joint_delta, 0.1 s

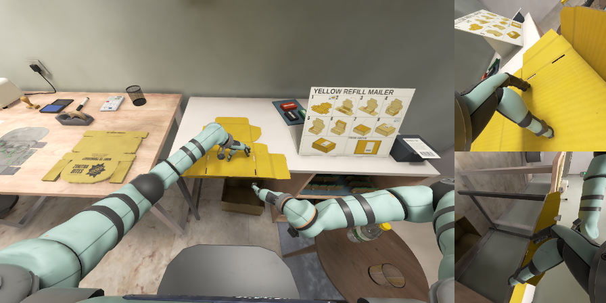R joints 53 61 -97 133 0 -69 57, 369 -144 21, 67 -22 -71, 32 95 1, 80, tips 13 -7 104, 18 86 105, 3 87 105. L joints 52 9 -35 61 77 -73 -15, 537 -38 13, 2 -3 -100, -34 94 -3, 81, tips 13 11 103, 18 -88 105, 4 -90 105. Torso joints 309. Base. Head 1 47. Camera 101 3 574, 64 2 -77, 2 -100 0

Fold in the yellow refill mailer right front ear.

R498572491484452633511494t500506501i500499500m500499500 L507491495471499499492500t499498501i500499500m502497501 B500500500
